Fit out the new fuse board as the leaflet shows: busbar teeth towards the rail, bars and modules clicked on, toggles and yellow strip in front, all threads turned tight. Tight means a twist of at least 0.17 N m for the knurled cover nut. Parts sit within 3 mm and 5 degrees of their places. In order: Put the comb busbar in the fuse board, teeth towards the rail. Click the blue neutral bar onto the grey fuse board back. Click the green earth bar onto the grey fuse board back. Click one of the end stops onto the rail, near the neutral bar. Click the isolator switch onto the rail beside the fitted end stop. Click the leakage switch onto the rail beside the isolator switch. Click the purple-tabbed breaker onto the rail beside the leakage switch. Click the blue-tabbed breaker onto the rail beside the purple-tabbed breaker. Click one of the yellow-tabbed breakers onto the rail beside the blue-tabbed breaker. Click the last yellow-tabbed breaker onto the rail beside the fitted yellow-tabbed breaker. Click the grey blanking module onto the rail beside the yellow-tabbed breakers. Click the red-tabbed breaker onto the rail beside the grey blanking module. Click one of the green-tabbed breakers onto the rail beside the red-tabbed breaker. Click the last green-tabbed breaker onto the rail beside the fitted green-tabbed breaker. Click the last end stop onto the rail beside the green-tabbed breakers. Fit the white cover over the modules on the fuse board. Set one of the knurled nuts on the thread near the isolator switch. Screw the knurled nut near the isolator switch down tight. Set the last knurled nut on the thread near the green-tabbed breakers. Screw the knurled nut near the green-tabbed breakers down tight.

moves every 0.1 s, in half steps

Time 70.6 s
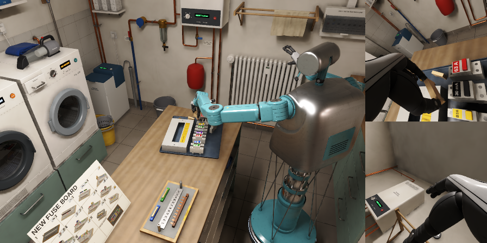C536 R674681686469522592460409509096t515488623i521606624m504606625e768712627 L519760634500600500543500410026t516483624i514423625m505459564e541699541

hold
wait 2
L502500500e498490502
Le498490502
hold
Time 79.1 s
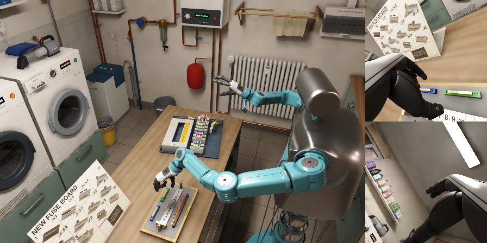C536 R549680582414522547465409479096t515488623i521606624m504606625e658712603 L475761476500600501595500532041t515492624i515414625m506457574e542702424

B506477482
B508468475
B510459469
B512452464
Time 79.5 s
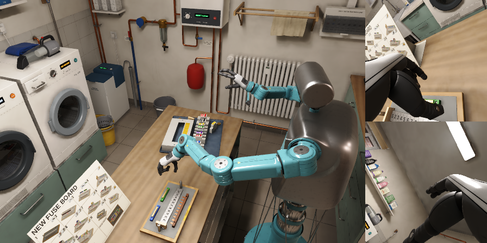C536 R561680606419522554463409482096t515488623i521606624m504606625e669712616 L478761506500600500597500524041t515492624i515414625m506457574e541702445

B513446459
B514441456
B514438453
B514436451
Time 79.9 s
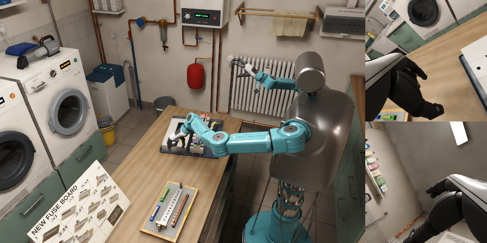C536 R585681645427522564461409488096t515488623i521606624m504606625e693712638 L489761557500600500599500510041t515492624i515414625m506457574e542702486

B515435450
B515436451
B514438453
B513442456
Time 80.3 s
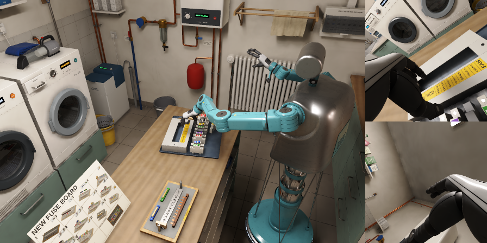C536 R616681681437522575460409494096t515488623i521606624m504606625e722712658 L509761608500600500600500495041t515492624i515414625m506457574e551702531

B512447460
B511453464
B510460470
B508469476
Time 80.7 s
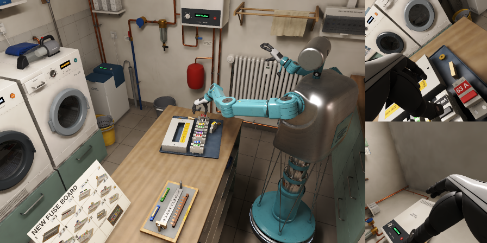C536 R642681703445522581460409498096t515488623i521606624m504606625e747712670 L527761642500600500599500485041t515492624i515414625m506457574e562702563

B506478483
B503487490
hold
hold
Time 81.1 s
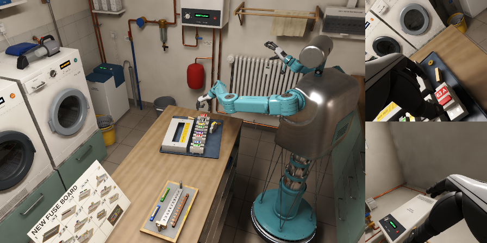C536 R648681708447522582460409499096t515488623i521606624m504606625e754712673 L532761650500600500598500482041t515492624i515414625m506457574e566702573

hold
hold
hold
hold
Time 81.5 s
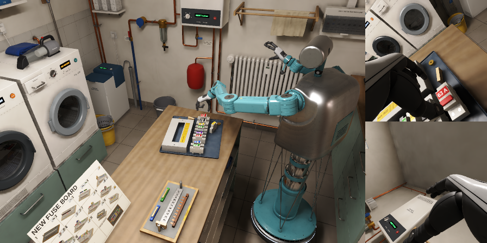C536 R648681708447522582460409499096t515488623i521606624m504606625e754712673 L532761649500600500598500482041t515492624i515414625m506457574e565702572

hold
L506536503500502500500i500502500
L511570505t500497500i501504500
L508572503t500487500i501514500m500500498
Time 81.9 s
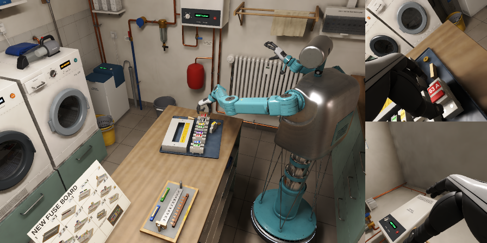C536 R648681708447522582460409499096t515488623i521606624m504606625e754712673 L533770650500600500598500481038t516490624i515417625m506457574e567706573

L502552502t500497500i500504500m500499500
L500528500t500501500i500498500
L502510500m500500501
Li500496500
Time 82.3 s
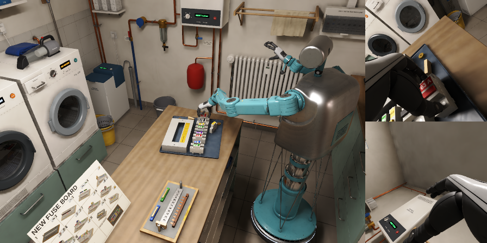C536 R648681708447522582460409499096t515488623i521606624m504606625e754712673 L534776650500600500598500482037t515489624i515418625m506456574e570709575

hold
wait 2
L500500500500502500500t500494500i500505500
L498500500
Li500505500
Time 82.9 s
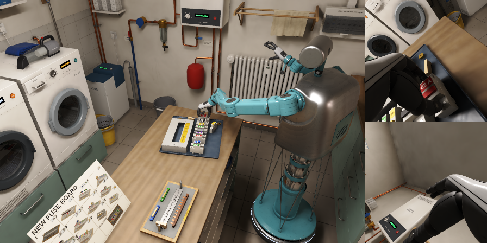C536 R648681708447522582460409499096t515488623i521606624m504606625e754712673 L533776650500600500598500481031t515485624i515422625m506456574e570709575

Lt500496500i500505500
Lt500497500i500505500
Lt500497500
Lt499500500i500499500
Lt501484497i502516497m500500499
Lt503467490i504532490m500500497
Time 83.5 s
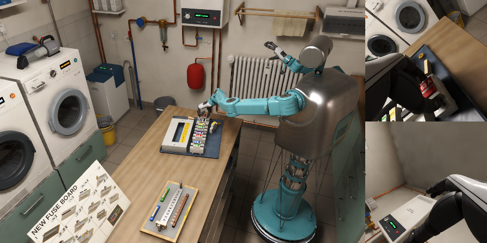C536 R648681708447522582460409499096t515488623i521606624m504606625e754712673 L533776650500600500598500481025t515481624i516426625m506457574e570709575

Lt505456482i506543481
Lm500504492
Lt504458483m499503492
hold
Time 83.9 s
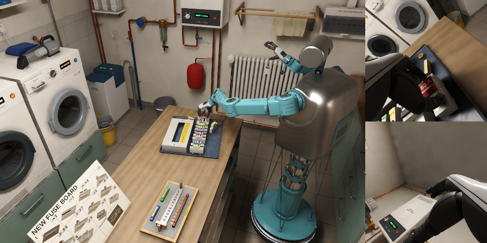C536 R648681708447522582460409499096t515488623i521606624m504606625e754712673 L533776650500600500598500481021t516479624i515426625m506459565e570709575

hold
L500500500
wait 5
L500476500
L500450500
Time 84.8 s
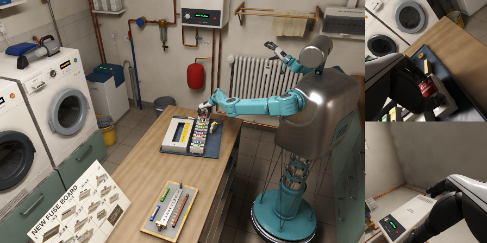C536 R648681708447522582460409499096t515488623i521606624m504606625e754712673 L533774650500600500598500481021t515479624i515426625m505460564e569709574

L500426500e479462492
L498416496498502500500
L484418482498514500500
L468432460500528500500
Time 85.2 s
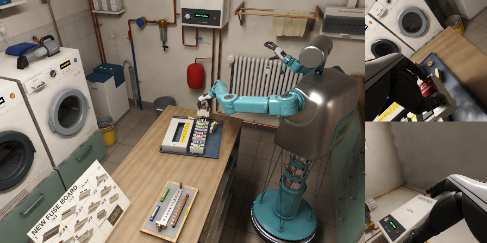C536 R648681708447522582460409499096t515488623i521606624m504606625e754712673 L532758649500600500597500477021t515479624i515426625m505460564e564701570

L449454436500536500500
L436470419500538500500
L431488410500542498500e470482392
L431496410500546498500e479484397
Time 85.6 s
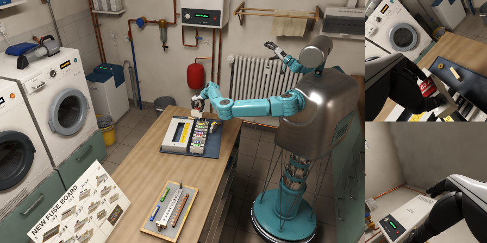C536 R648681708447522582460409499096t515488623i521606624m504606625e754712673 L520751633500600500587500450021t515479624i515426625m505460564e555697548

L433502416500544500500e489490414
L440508423500540500500e495494435
L452508438500532500500
L465508456500524500500
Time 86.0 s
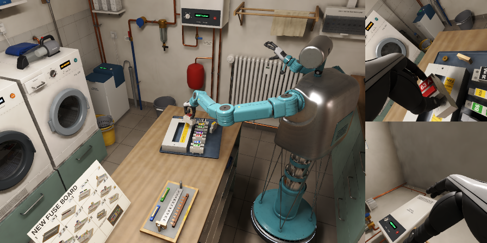C536 R648681708447522582460409499096t515488623i521606624m504606625e754712673 L507752617500600500568500427021t515479624i515426625m505460564e554695534

L482506478500514500500
L495502491
hold
L500498500
